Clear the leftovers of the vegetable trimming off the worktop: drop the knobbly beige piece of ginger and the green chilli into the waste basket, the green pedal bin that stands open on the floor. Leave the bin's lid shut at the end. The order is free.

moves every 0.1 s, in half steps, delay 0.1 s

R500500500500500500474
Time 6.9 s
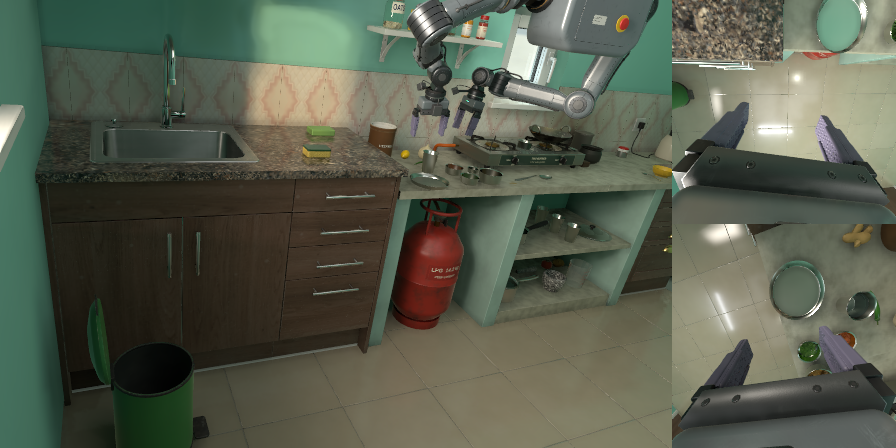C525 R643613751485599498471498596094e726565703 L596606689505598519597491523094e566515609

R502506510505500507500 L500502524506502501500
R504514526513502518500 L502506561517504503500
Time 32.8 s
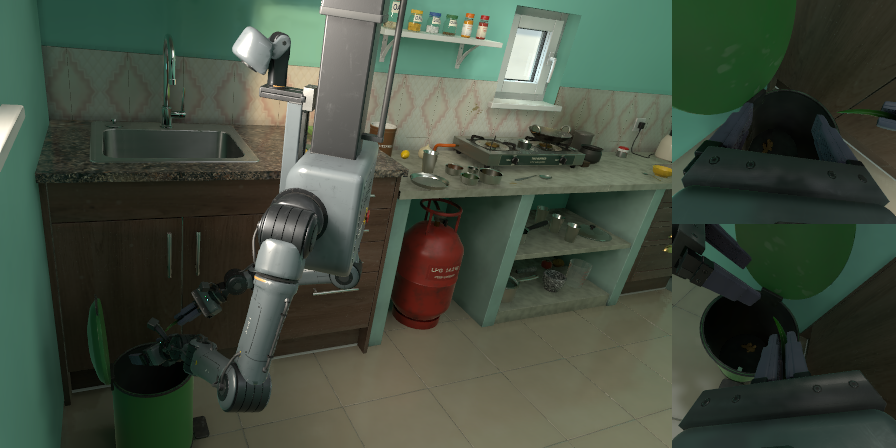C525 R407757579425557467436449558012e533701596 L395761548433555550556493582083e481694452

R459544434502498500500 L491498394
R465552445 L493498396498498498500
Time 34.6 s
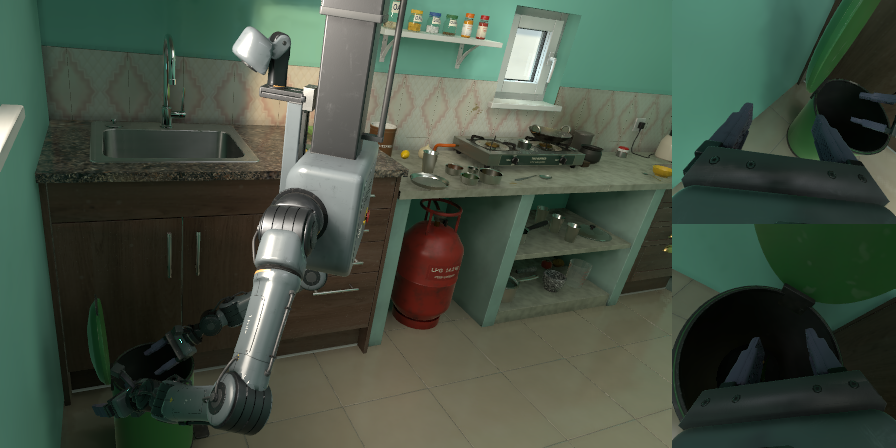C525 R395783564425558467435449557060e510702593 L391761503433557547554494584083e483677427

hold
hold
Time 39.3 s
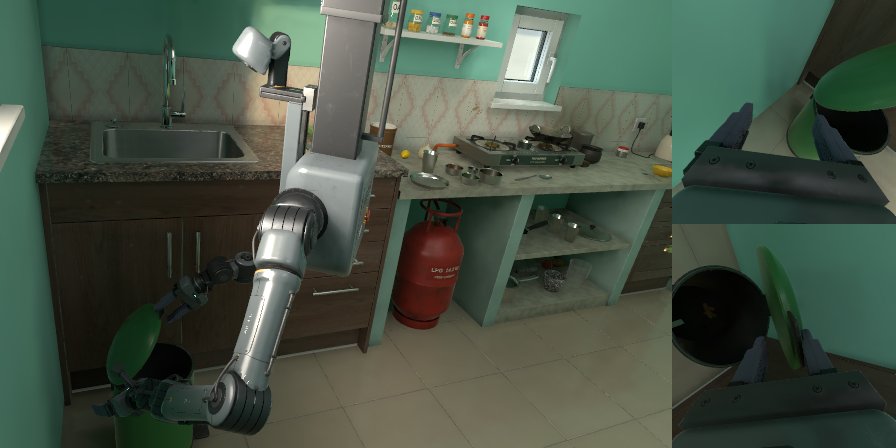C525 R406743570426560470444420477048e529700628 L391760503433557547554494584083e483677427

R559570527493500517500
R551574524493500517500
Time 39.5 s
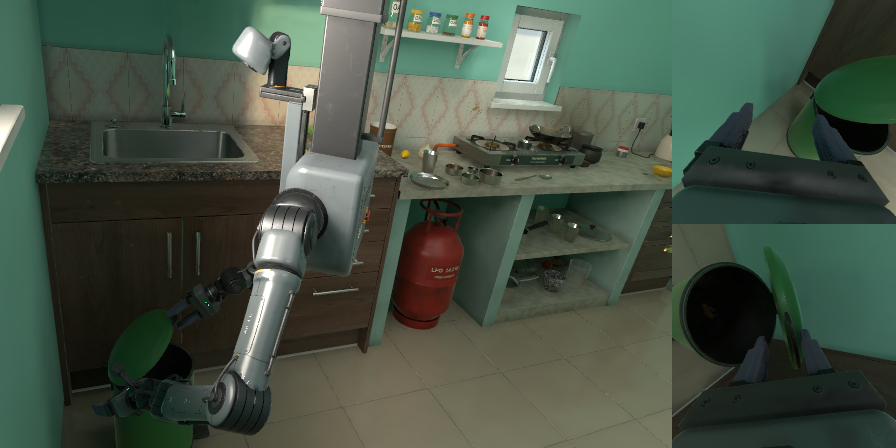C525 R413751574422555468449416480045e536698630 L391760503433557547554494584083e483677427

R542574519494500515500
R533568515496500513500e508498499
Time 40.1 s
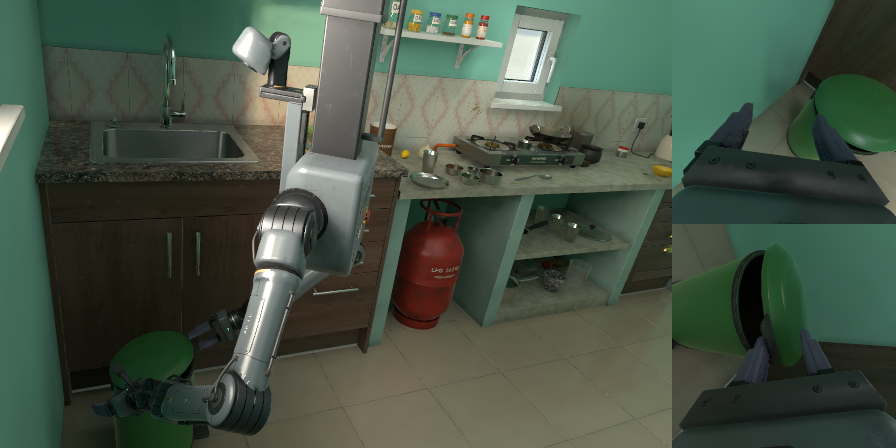C525 R424772579416542466461409484045e537698628 L391760503433557547554494584083e483677427

R504528501498500502500e488506490
R502522500
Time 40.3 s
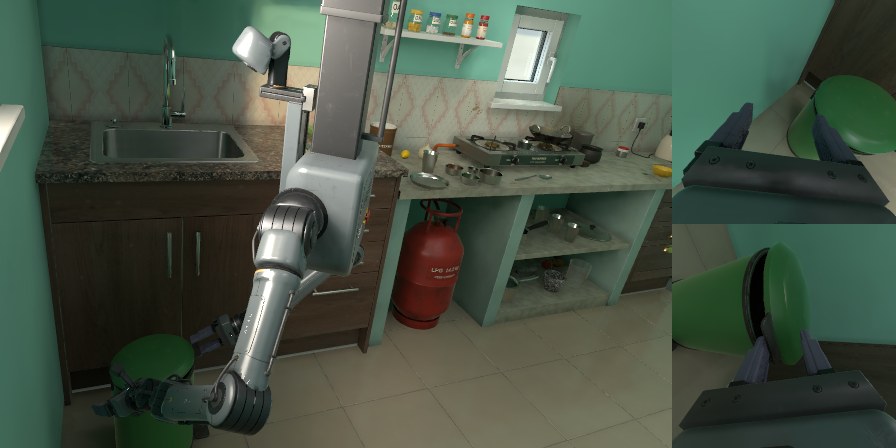C525 R425776579415540465463409485045e536698627 L391760503433557547554494584083e483677427

R500516500
R500512500
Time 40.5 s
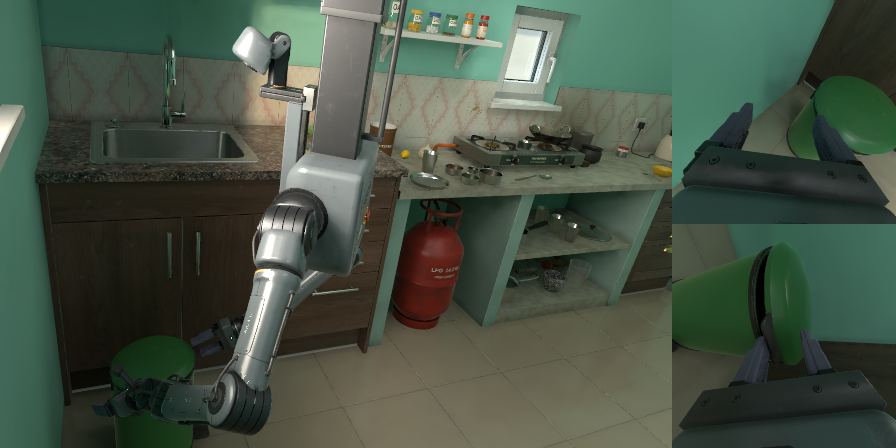C525 R425778579415540465463408485045e535699626 L391760503433557547554494584083e483677427

R500510500500500502500
R500508500
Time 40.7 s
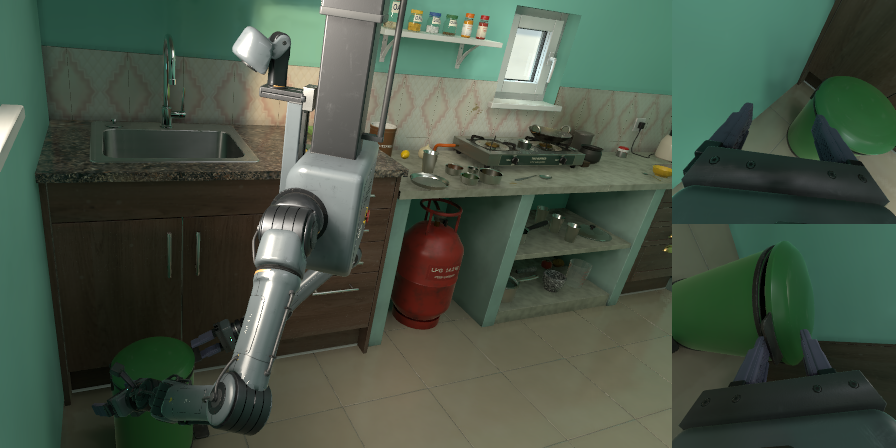C525 R425779579415540465463408485045e535699626 L391760503433557547554494584083e483677427

R500508500
R500508500
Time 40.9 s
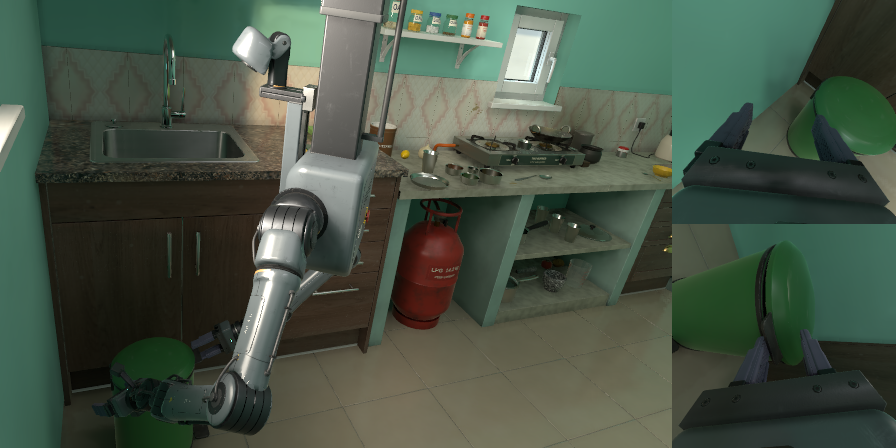C525 R425780579415539465464408485045e534699625 L391760503433557547554494584083e483677427

R500508500
R500508500
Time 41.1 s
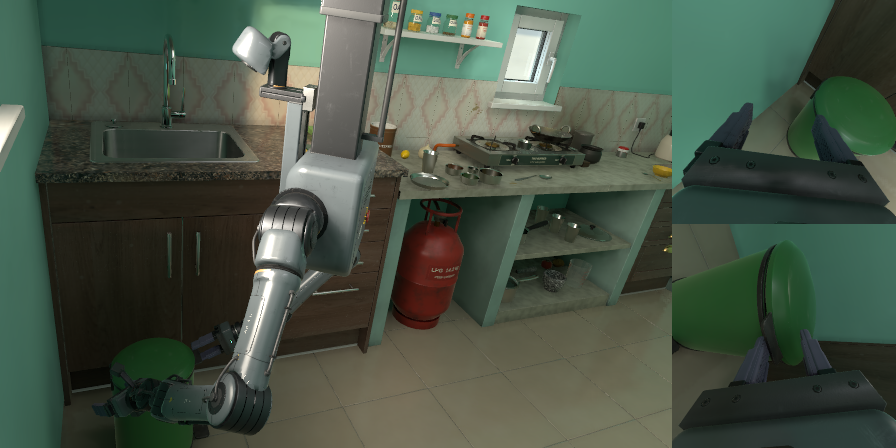C525 R425781579415539465464408485045e534699625 L391760503433557547554494584083e483677427

R500508500498500500500
R500508500
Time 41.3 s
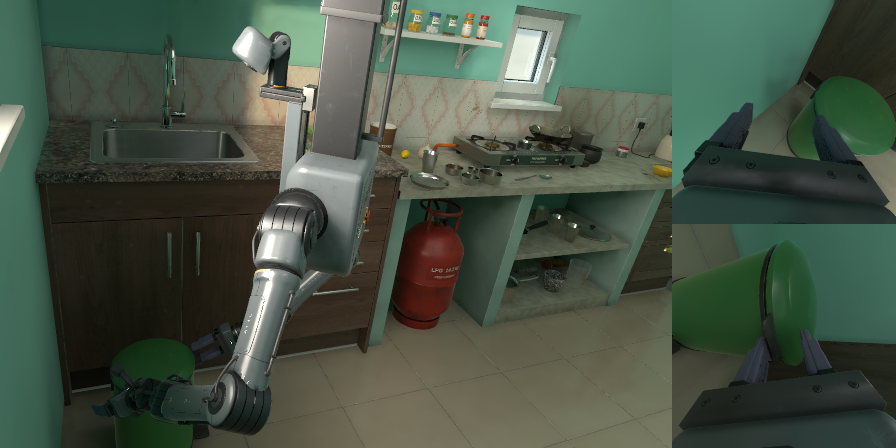C525 R425782579415539465464408485045e533700624 L391760503433557547554494584083e483677427

R500510500500500502500
R500510500
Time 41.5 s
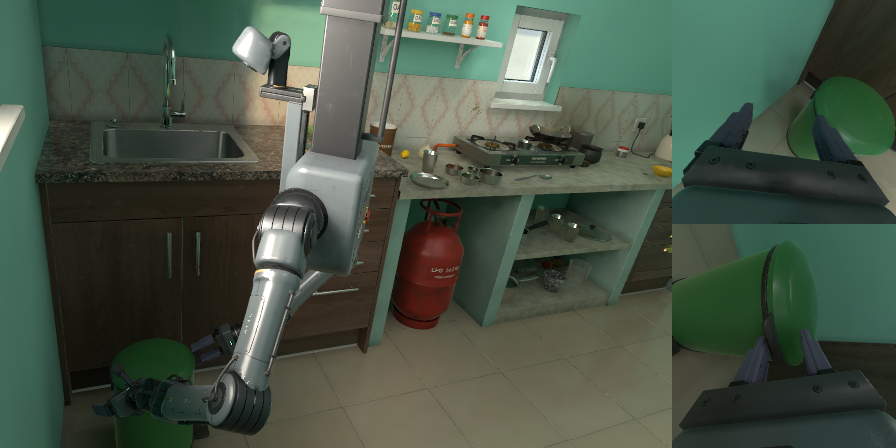C525 R425783579414538465465408485045e532700624 L391760503433557547554494584083e483677427

R506510501500500500525
R531498515
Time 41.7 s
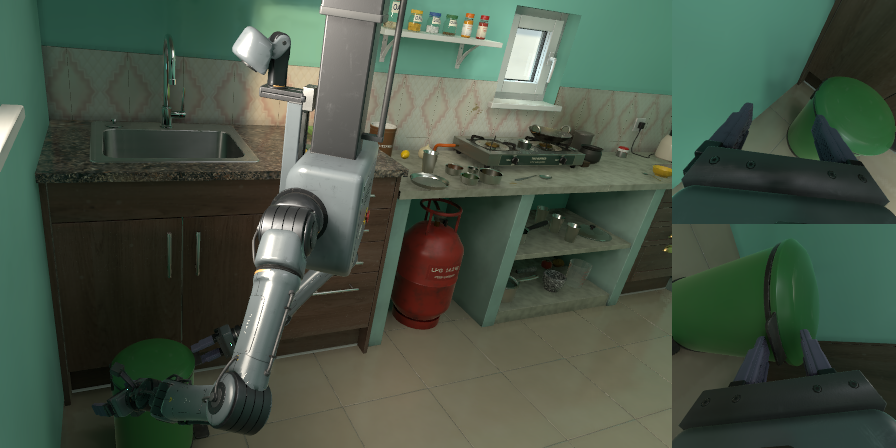C525 R425784579414538465465407485045e532700623 L391760503433557547554494584083e483677427

R558480529501500496500
R564452532504500489500
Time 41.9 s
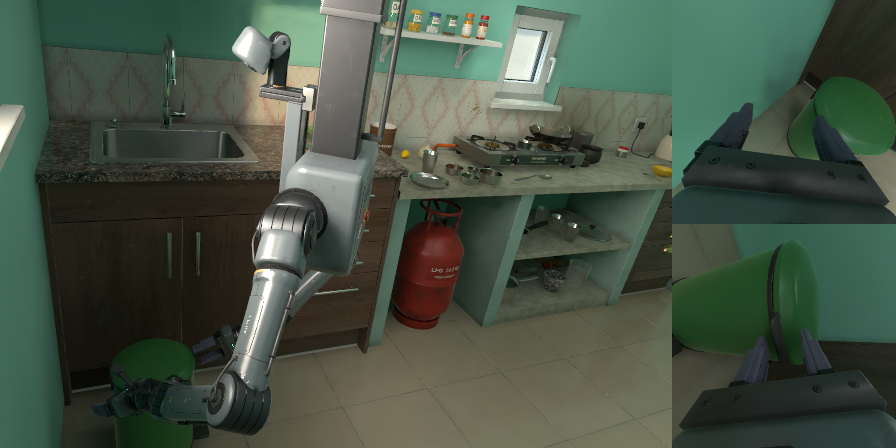C525 R429783581415539465464408485045e538698627 L390760503433557547554494584083e483677427

R553428526506500485500e575458559
R542418519507500483500e564454558
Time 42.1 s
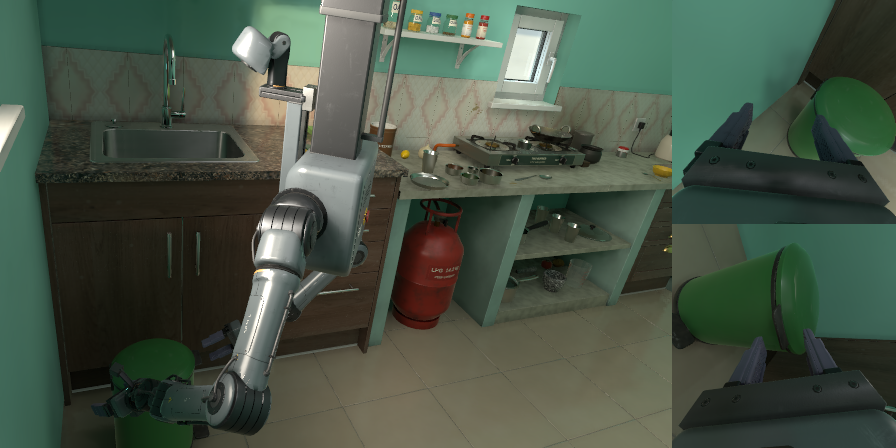C525 R436777584417544466460410484068e547693633 L391760503433557547554494584083e483677427

R533420517508500485500e553454550
R520450509505500491500e529472530
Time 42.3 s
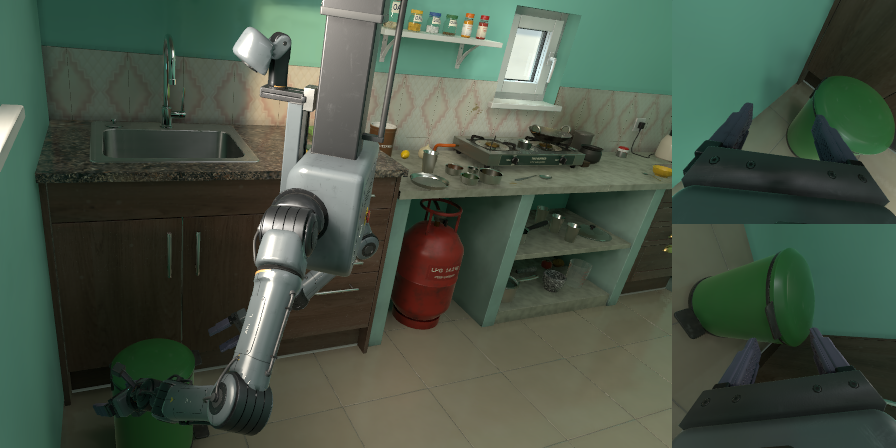C525 R441768587420550467453414481070e553688639 L391760503433557547554494584083e483677427

R506484501e508492509
hold
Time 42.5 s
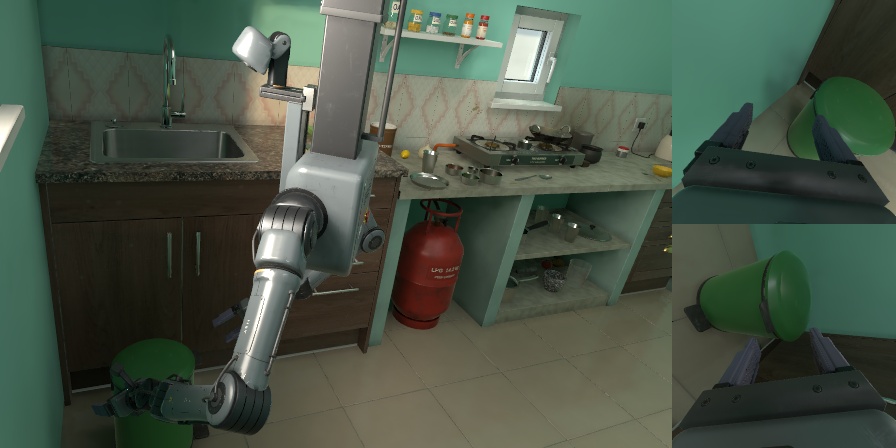C525 R443764587422553468451415480070e554687640 L391760503433557547554494584083e483677427

hold
hold
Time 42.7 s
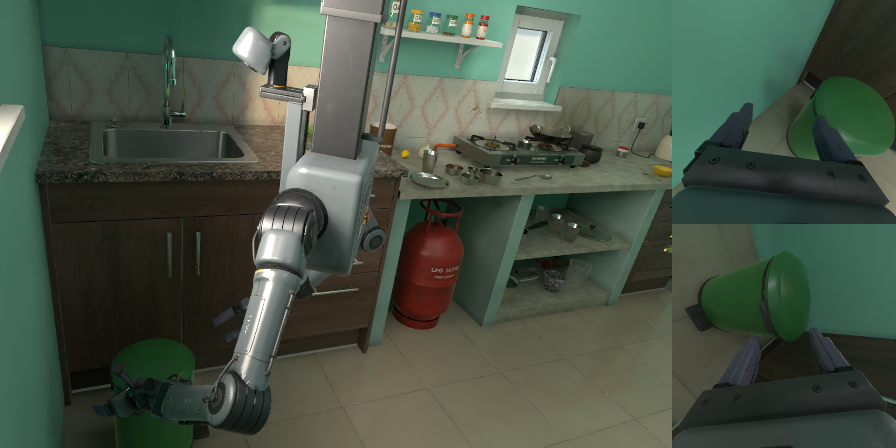C525 R443764587421553468451415480070e554687640 L391760503433557547554494584083e483677427

hold
R502500502
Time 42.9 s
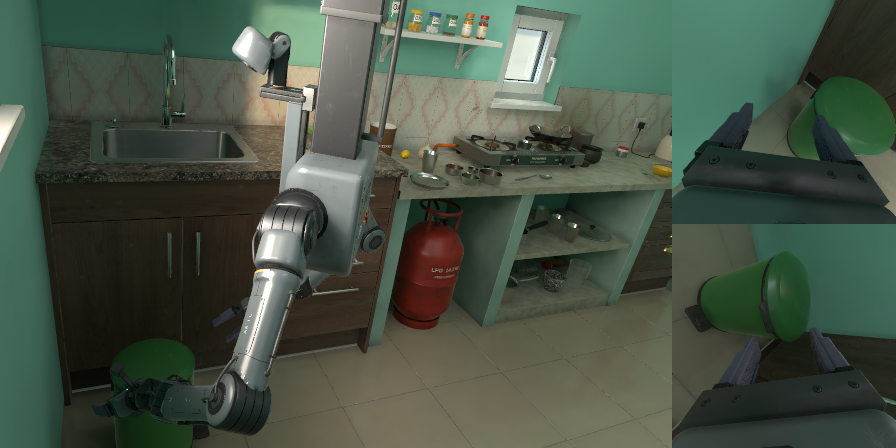C525 R443764587421553468451415480070e554687640 L391760503433557547554494584083e483677427

R502500502
hold
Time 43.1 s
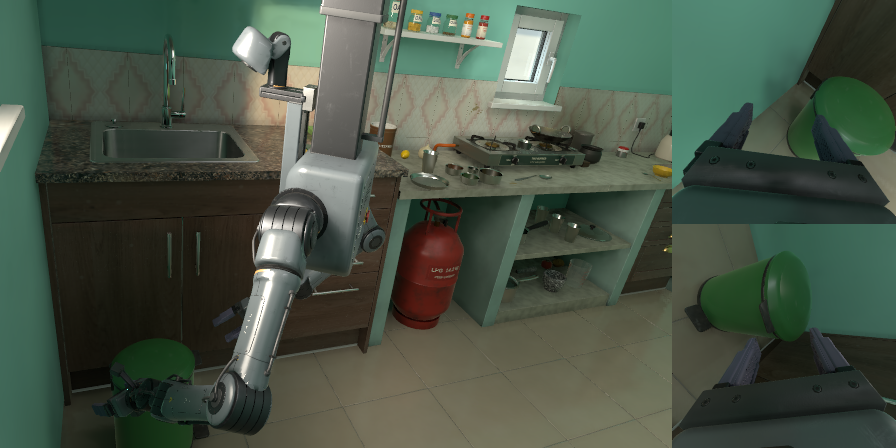C525 R443764587421553468451415480070e554687640 L391760503433557547554494584083e483677427

hold
hold
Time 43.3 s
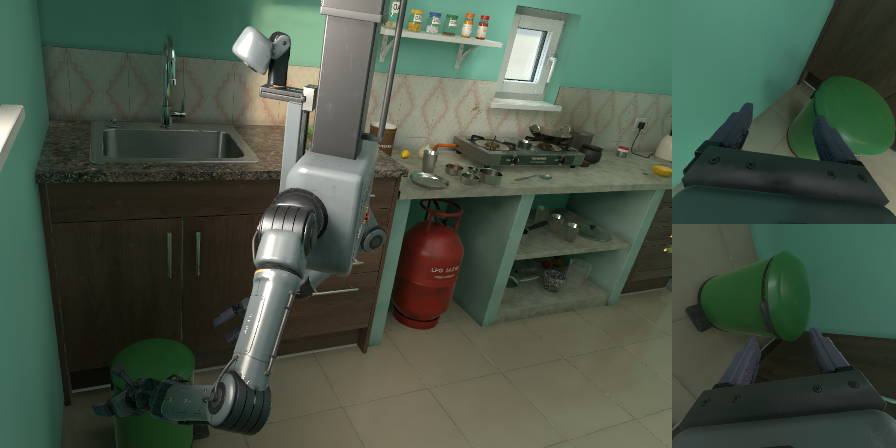C525 R443764587421553468451415480070e554687640 L391760503433557547554494584083e483677427

hold
hold
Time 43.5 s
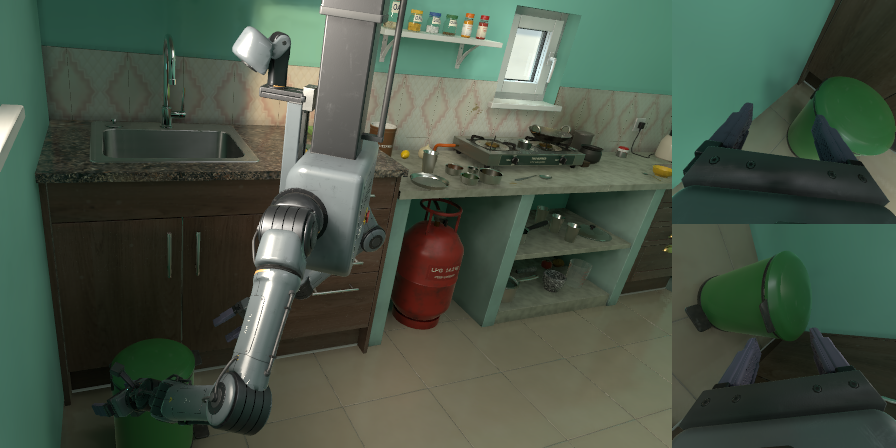C525 R443764587421553468451415480070e554687640 L391760503433557547554494584083e483677427

hold
hold
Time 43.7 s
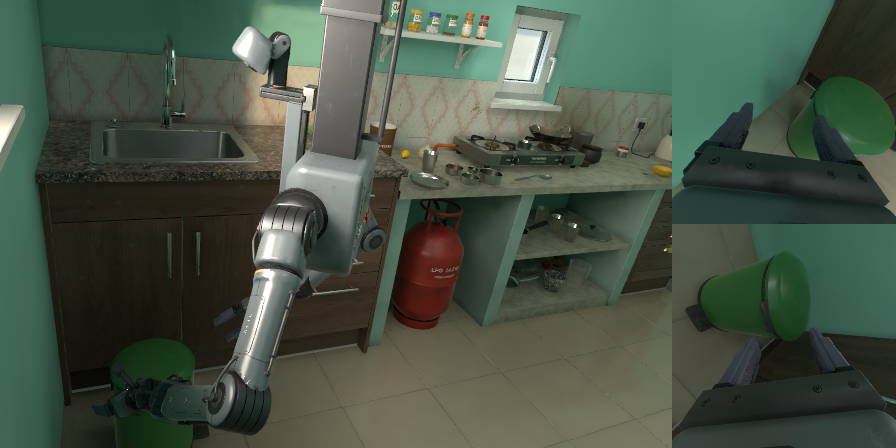C525 R443764587421553468451415480070e554687640 L391760503433557547554494584083e483677427

hold
hold
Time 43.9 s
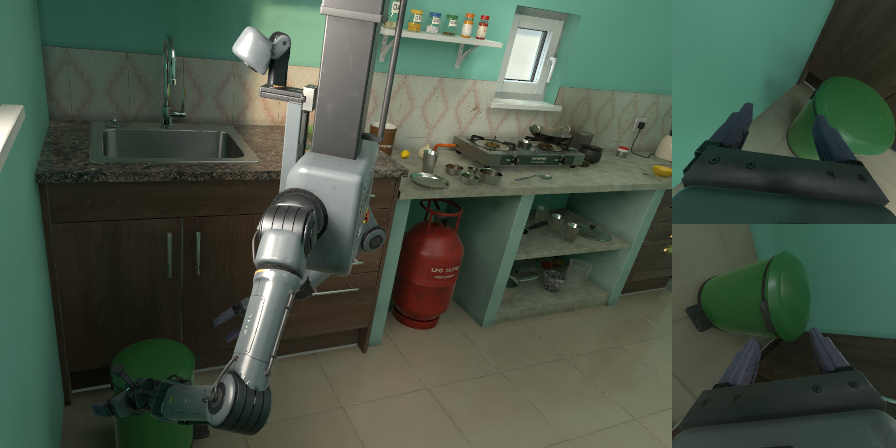C525 R443764587421553468451415480070e554687640 L391760503433557547554494584083e483677427

done
